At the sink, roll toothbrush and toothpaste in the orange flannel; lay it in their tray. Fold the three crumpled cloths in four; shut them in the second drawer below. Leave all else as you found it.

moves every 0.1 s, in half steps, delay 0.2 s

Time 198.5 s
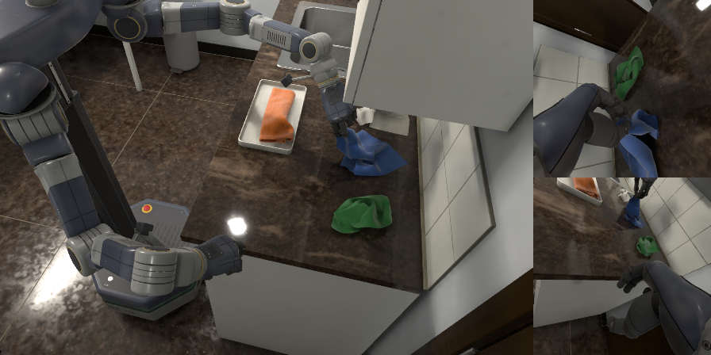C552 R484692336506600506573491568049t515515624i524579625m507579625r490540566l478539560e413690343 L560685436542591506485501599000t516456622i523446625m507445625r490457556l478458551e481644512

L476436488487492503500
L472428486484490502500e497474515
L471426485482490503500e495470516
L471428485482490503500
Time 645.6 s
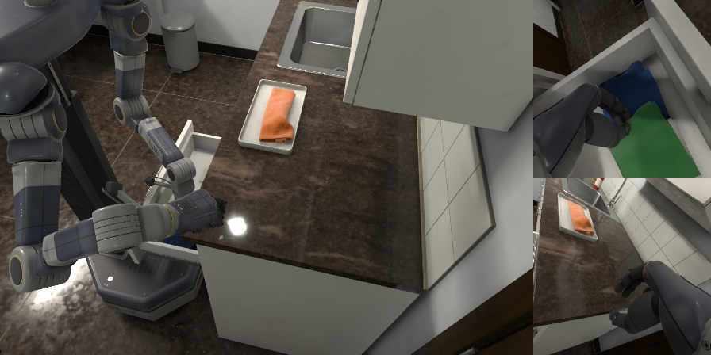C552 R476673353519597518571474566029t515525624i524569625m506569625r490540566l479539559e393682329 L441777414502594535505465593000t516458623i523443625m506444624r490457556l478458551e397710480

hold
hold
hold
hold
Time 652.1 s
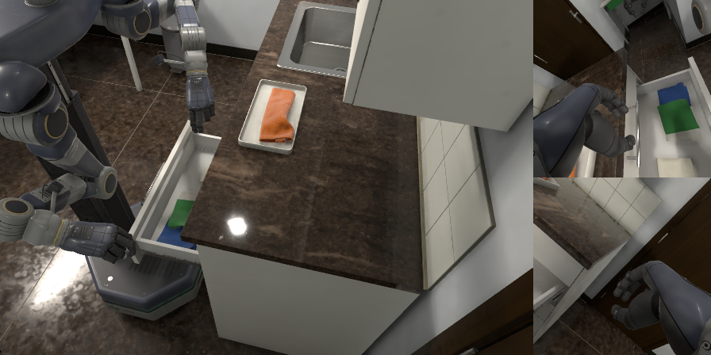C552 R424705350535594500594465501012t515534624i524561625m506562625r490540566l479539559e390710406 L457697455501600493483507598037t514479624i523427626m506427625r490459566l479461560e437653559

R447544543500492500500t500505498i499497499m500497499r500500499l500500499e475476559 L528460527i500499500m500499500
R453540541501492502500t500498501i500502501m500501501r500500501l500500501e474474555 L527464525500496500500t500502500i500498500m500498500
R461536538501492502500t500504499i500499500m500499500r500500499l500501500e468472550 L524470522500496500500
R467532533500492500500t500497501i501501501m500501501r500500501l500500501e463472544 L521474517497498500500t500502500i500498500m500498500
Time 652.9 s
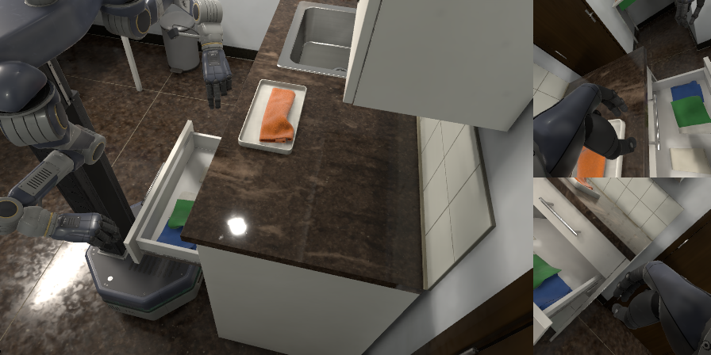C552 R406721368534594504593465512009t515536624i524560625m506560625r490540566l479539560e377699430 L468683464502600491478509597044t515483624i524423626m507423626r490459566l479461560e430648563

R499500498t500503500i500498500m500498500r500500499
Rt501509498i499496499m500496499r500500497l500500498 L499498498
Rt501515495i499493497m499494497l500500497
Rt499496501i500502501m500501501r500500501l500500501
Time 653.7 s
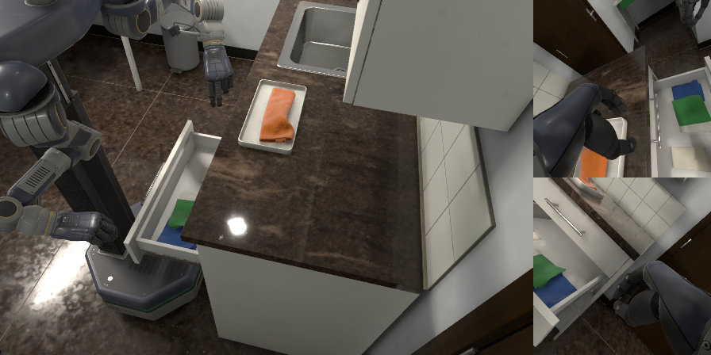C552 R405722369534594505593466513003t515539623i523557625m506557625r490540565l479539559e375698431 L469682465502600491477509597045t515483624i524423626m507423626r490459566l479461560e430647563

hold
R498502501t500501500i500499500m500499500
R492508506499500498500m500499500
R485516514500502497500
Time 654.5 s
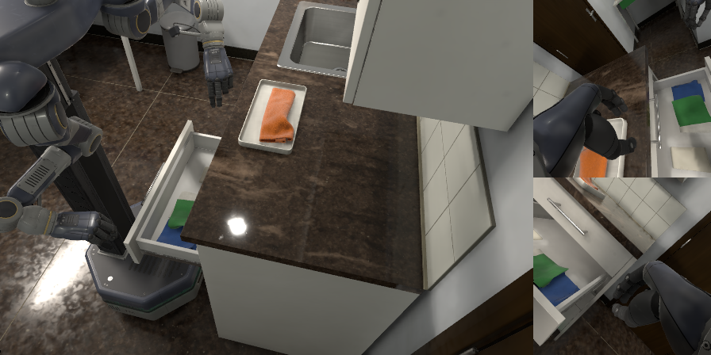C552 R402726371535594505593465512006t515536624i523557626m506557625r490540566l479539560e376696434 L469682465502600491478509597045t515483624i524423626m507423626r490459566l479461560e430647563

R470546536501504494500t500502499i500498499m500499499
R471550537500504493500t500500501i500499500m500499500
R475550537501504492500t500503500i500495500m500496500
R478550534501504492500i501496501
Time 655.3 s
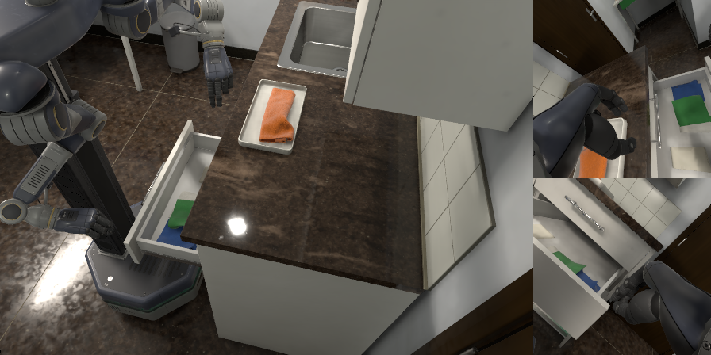C552 R392746387545589502589455506000t515541624i524552626m506552625r490540566l479539560e378689443 L469682465502600491478509597045t515483624i524423626m507423626r490459566l479461560e430647563

R507546522500502487500t502517493i498492496m499493496r500500497l501501497
R507548522502502486500t501506498i499496498m499497499r500500497e502514486
R507546520502502486500t500501499i499499499m497500500r500500497l500500498e509522478
R507542520502502486500i499499500r500500497l500500498e509522478
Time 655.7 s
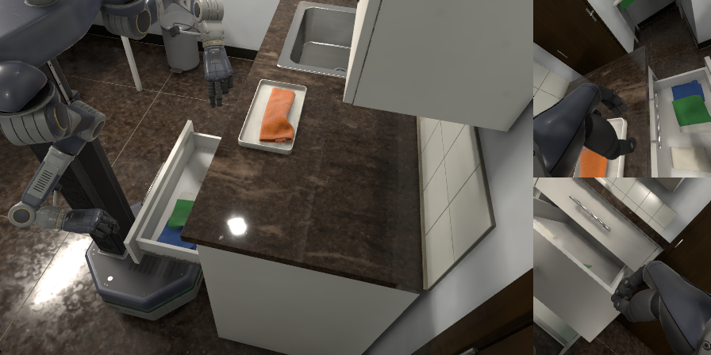C552 R393756393552585502585447504000t516545623i524550625m508550624r490540563l479540557e377689442 L469682465502600491478509597045t515483624i524423626m507423626r490459566l479461560e430647563

R507534515500502487500r500501498
R504524509500502490500t500502499
R502514506r499501500
hold
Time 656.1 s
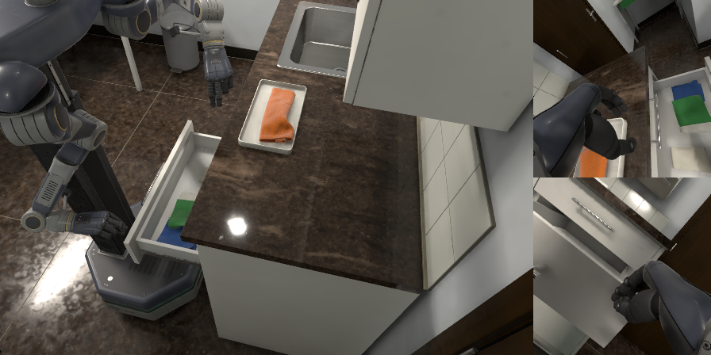C552 R395765398562579502579438502000t515543623i524551626m505551625r491540560l479540554e378694437 L469682465502600491478509597045t515483624i524423626m507423626r490459566l479461560e430647563

Rl500500501
Rr500501501
hold
R500500497m501499500
R505500496e492494503
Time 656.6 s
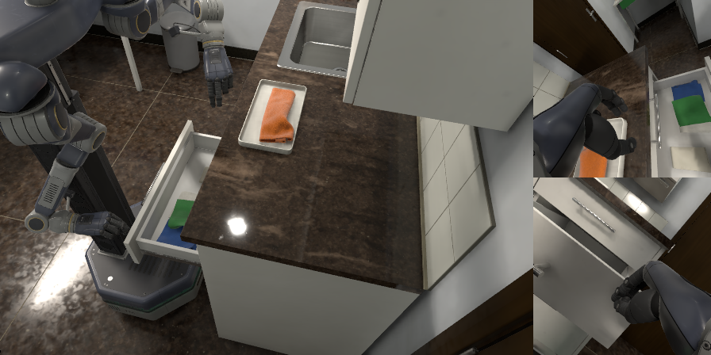C552 R396767399563578501578437501000t515543623i524551626m505551625r490541560l478540555e378695436 L469682465502600491478509597045t515483624i524423626m507423626r490459566l479461560e430647563

R509500496e494494505
R512500496i499498499e501496504
R516500495e501496504
R519500495e496494505
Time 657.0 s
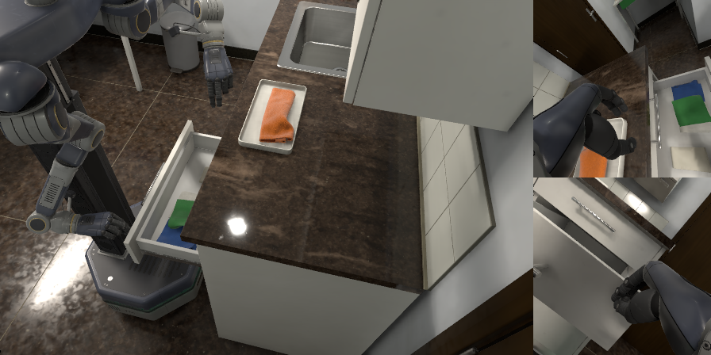C552 R397767398563578501578437501000t515543623i524551626m506551625r490542561l478540555e377694437 L469682465502600491478509597045t515483624i524423626m507423626r490459566l479461560e430647563

R521500494i500498499e495494506
R525500493e495494506
R530500493t501503499
R534500492
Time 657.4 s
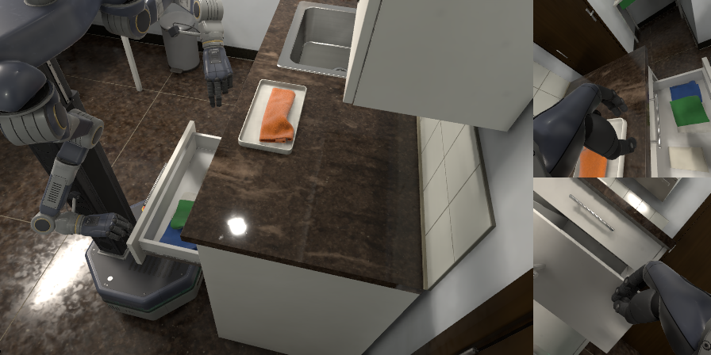C552 R401767397563578501578437501000t515542624i524551625m506549624r490542561l478540555e376693438 L469682465502600491478509597045t515483624i524423626m507423626r490459566l479461560e430647563

R538500491500500497500e502498503
R543500490e498498501
R546500488500500497500m500502501e506500501
R549500488500500497500
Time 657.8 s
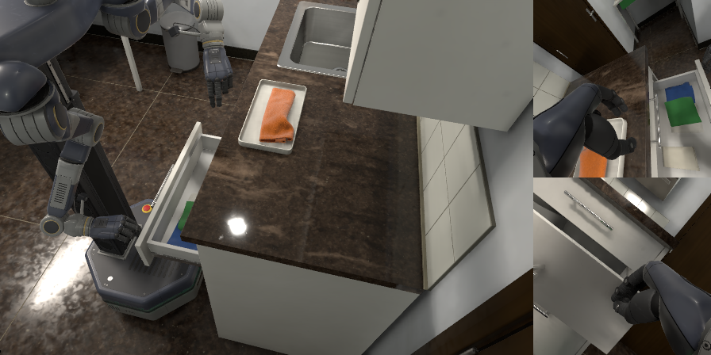C552 R408767396563577501577437501000t516542624i524550625m506548624r490542561l478540555e377692439 L469682465502600491478509597045t515483624i524423626m507423626r490459566l479461560e430647563

R551500488499500496500i499498500
R553500487
R553500487500502497500m500503501
R553500487500502497500
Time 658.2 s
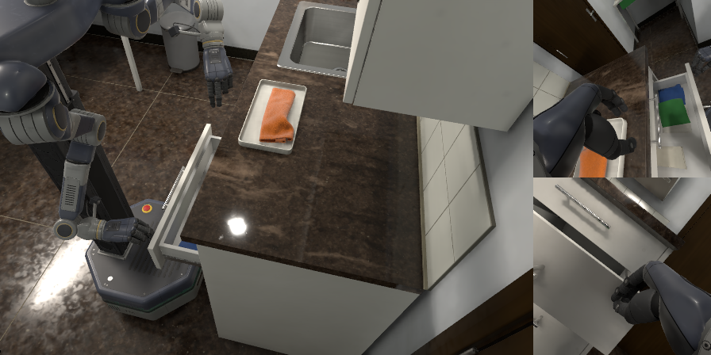C552 R419767394565576501576435501000t516542624i524551626m506548624r490542561l478540555e379692439 L469682465502600491478509597045t515483624i524423626m507423626r490459566l479461560e430647563

R553500487499500496500
R552500486499500496500
R552500486502500496500
R550500487500500497500
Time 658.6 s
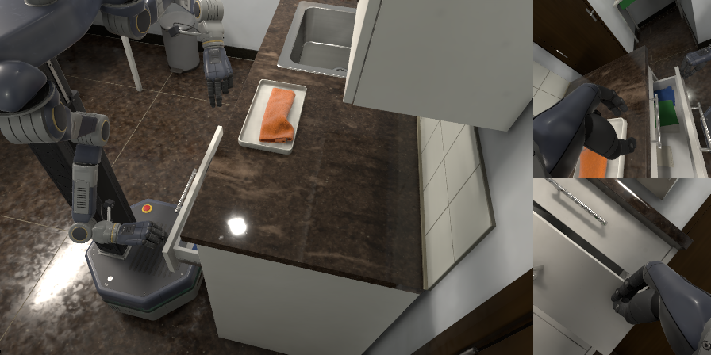C552 R431767391567574501574433501000t516542624i524550626m506549624r490542561l478540555e381693438 L469682465502600491478509597045t515483624i524423626m507423626r490459566l479461560e430647563

R547500486499502496500
R544500489
R541500488500500497500
R537500489500500497500
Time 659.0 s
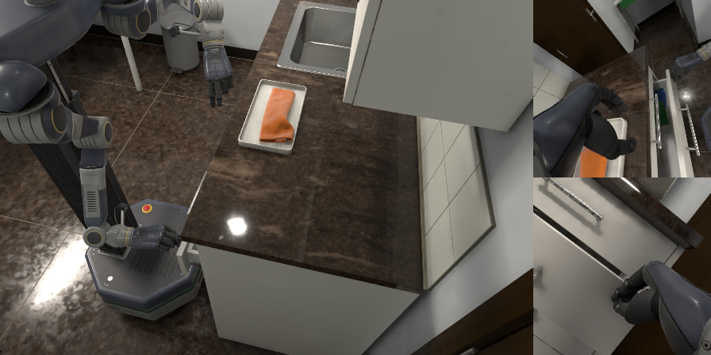C552 R442767389569572500572431500000t516542624i524550626m506549624r490542561l478540555e383695437 L469682465502600491478509597045t515483624i524423626m507423626r490459566l479461560e430647563

R533500490500500497500
R530500493500500497500
R525500493
R522498493
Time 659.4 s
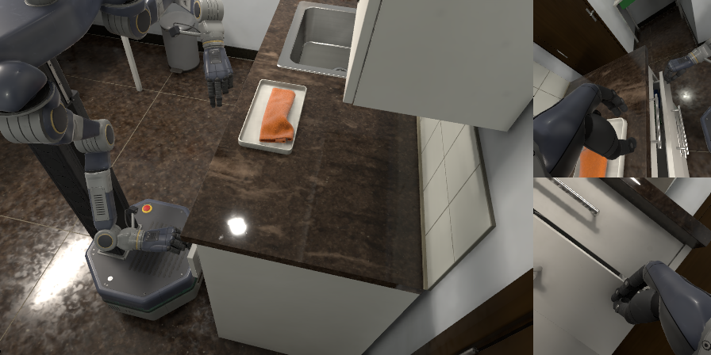C552 R450767387570571501571430500000t516542624i524550626m506549624r490542561l478540555e384696435 L469682465502600491478509597045t515483624i524423626m507423626r490459566l479461560e430647563

R521498494500500497500
R521500494
R519500495
R516500495
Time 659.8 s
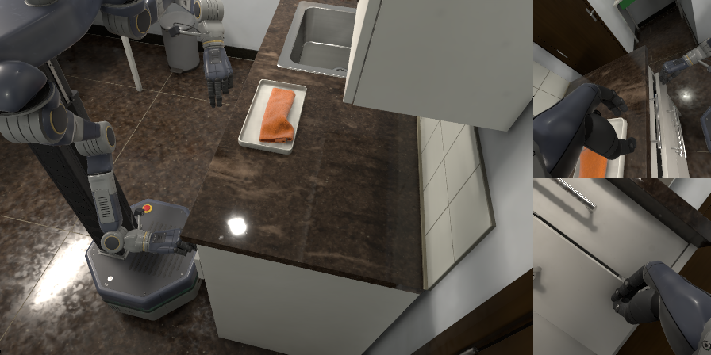C552 R455767386571570501570429500000t516542624i524550626m506549624r490542561l478540555e385697433 L469682465502600491478509597045t515483624i524423626m507423626r490459566l479461560e430647563

R512500496
R508500497499500498500
R503500498
R500500500
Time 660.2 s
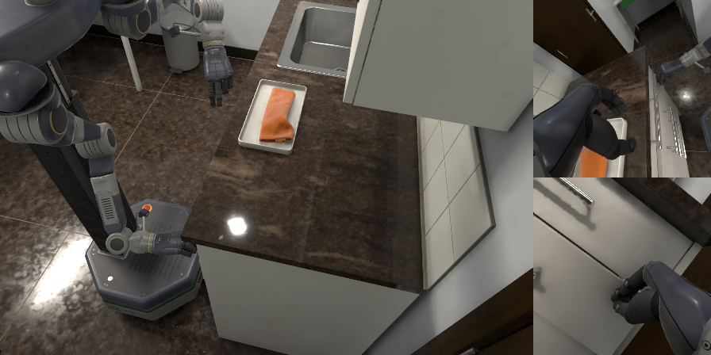C552 R459767385572570500570428500000t516542624i524550626m506550624r490542561l478540555e386698432 L469682465502600491478509597045t515483624i524423626m507423626r490459566l479461560e430647563

hold
Rm500499500
Lt500502500i500499500m500499500
R488498501t501501499i499499499m500500499r500499501
R477498503t501498500i500502500m500502500r500500502l500500502 Li500498500m500498500
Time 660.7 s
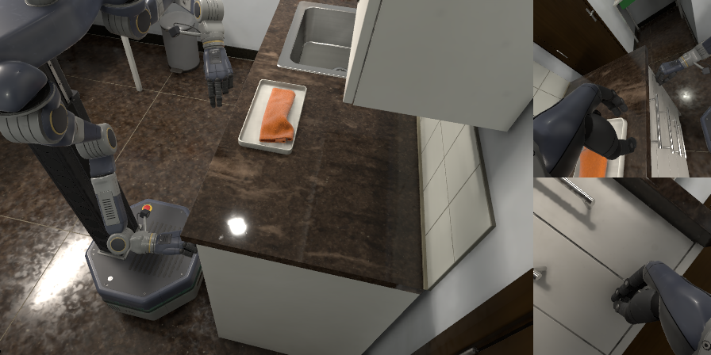C552 R459767385572569500569428500000t515542623i524550626m506551625r490542561l478540555e386698432 L469682465502600491478509597045t515483624i524423626m507423626r490459566l479461560e430647563

R466498505501500502500t500491500i501511501m500508500r500500502l500500503e501494512 Lt500502500
R459496506t500494501i500505500m500505501r500500502e500492513 Li500498500m500498500
R456496506t500491501i500508500m500509501r500500502l500500502e496492511 Lt500502500i500498500m500498500
R458496504500500503500t500496500i500503499m500504500r500500502 Lt500502500i500498500
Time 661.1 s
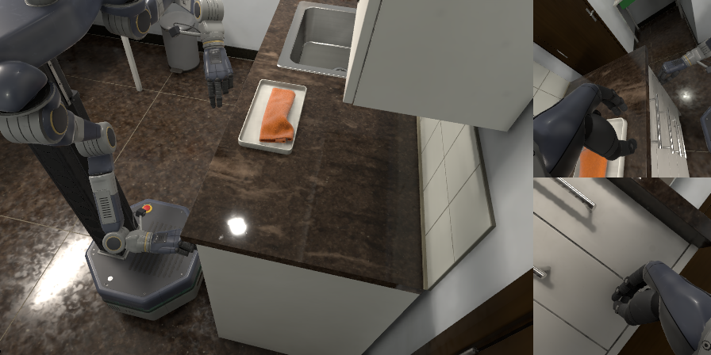C552 R455767386572570500570428500000t516539623i524554626m506553625r490541562l478540557e386697433 L469682465502600491478509597049t515485624i524421626m507421626r490459566l479461560e430647563

R461494502t500492500i500508500m500508500r500500502 Lt500502500i500498500m500498500
R462490504t500498500i500503500m500502500l501499501 Lt500502500i500498500
R462486504500500503500t500492500i500508500m500508500r500499501 Lt500502500i500498500m500498500
R463484501501500504500t500498501i500503500m500503500r500499501 Lt500502500i500498500m500498500
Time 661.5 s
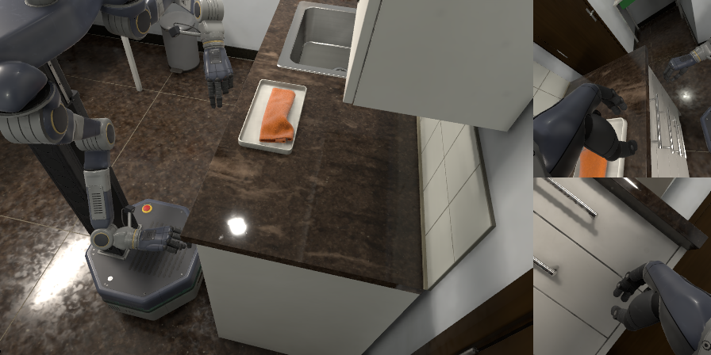C552 R446766387570571500571430500015t516531624i524561625m506561625r490541565l478540559e384695436 L469682465502600491478509597053t515487624i524419626m507419626r490459566l479461560e430647563

R463482501502498506500t499491500i500509500m500510500 Lt501503500i500498500m500497500
R462480499500500507500t500498500i500502500m500502500 Li500498500
R462478499499500506500t500491500i500509500m500509500 Lt500503500i500498500m500498500
R465476497501500504500t500499500i500502500m500501500 Lt500502500i500498500m500498500
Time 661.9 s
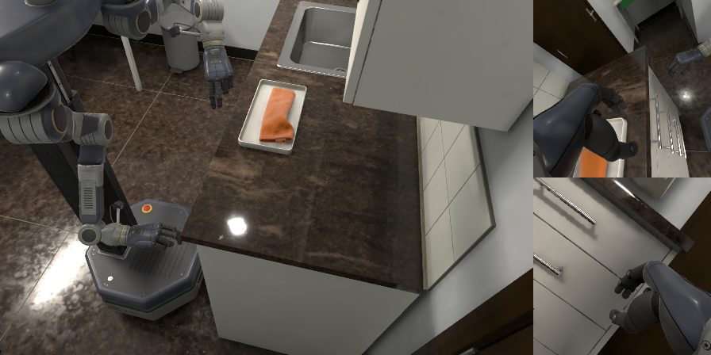C552 R438762388568573501573432500028t515525624i524568626m506568625r490540566l479539560e383693439 L469682465502600491478509597058t515489624i524417626m507417626r490459566l479461560e430647563

R468476497501500504500t500491500i500509500m500509500 Lt500502500i500498500m500498500
R469478499499500506500t500499500i500501500m500501500 Lt500502500i500497500m500497500
R473480498499500506500t500491500i500509500m500509500 Lt500502500
R478480497501500504500t500498500i500501500m500501500 Lt500503500i500497500m500498500
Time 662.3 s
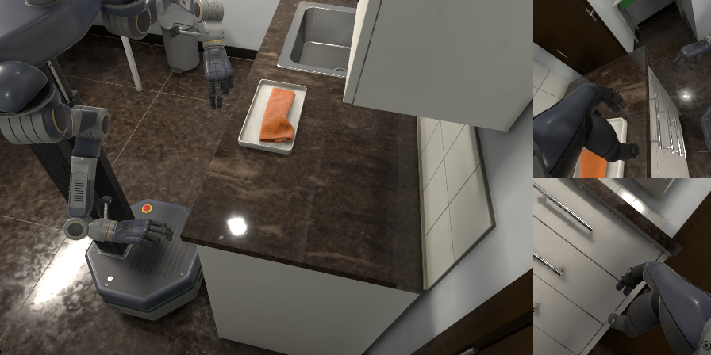C552 R430757388565576500576435500041t515519624i524575626m506575625r490540566l479539560e381690442 L469682465502600491478509597063t515492625i524415626m507414626r490459566l479461560e430647563

R482484499t500491500i500509500m500509500 Lm500498500
R486490498501500502500t500491500i500509500m500509500
R492494496
hold
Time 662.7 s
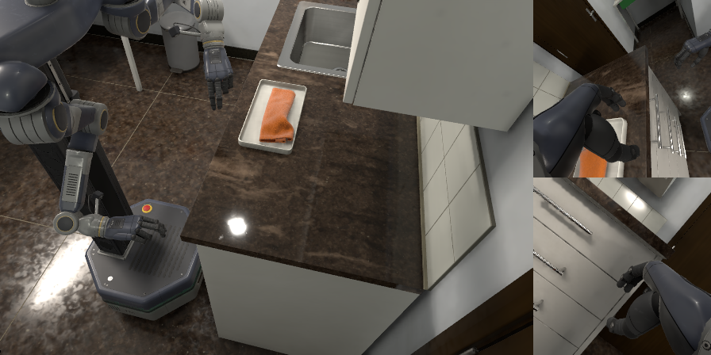C552 R425753388562578500578438500053t515513624i524581626m506581625r490540566l479539560e380687444 L469682465502600491478509597069t515495625i524411626m507411626r490459566l479461560e430647563

R499500498500500500500
R499500498
hold
hold
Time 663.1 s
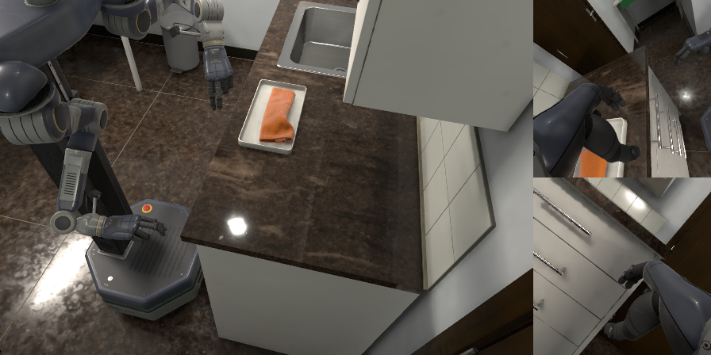C552 R424752387562579500579438500070t515505624i524589626m506589625r490540566l479539560e380687444 L469682465502600491478509597070t515495625i524411626m507411626r490459566l479461560e430647563

hold
hold
hold
hold
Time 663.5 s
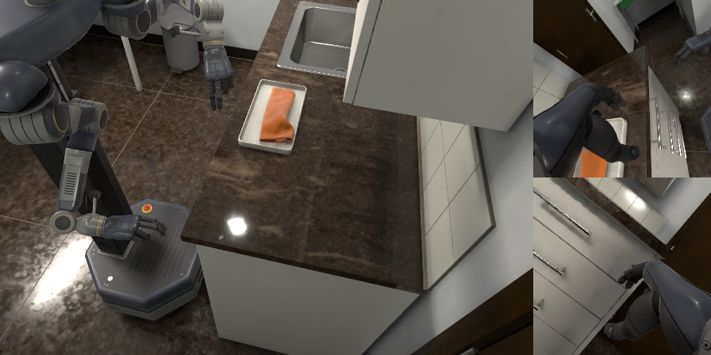C552 R424752387562579500579438500070t515504624i524590626m506589625r490540566l479539560e380687445 L469682465502600491478509597070t515495625i524411626m507411626r490459566l479461560e430647563

hold
hold
hold
hold
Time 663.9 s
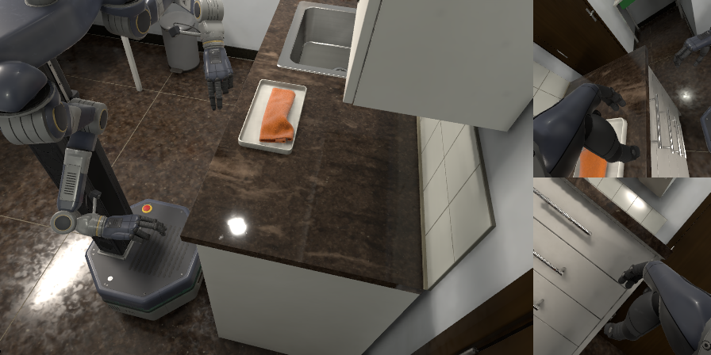C552 R424752387562579500579438500070t515504624i524590626m506589625r490540566l479539560e380687445 L469682465502600491478509597070t515495625i524411626m507411626r490459566l479461560e430647563

done
